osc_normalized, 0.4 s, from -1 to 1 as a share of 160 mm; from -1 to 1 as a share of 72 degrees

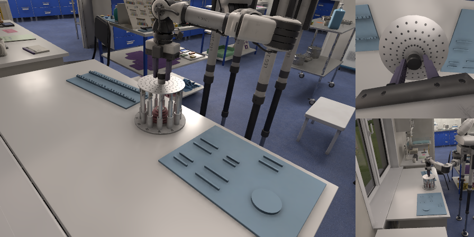R 618 -22 195, 1 1 -100, -30 95 1, 39. Base. Camera 1184 569 529, -64 -56 -53, -69 72 7

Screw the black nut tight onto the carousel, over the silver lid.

[-0.010, 0.007, 0.001, 0.000, -0.005, 0.661, 0.29, 0.000, 0.000, 0.000]
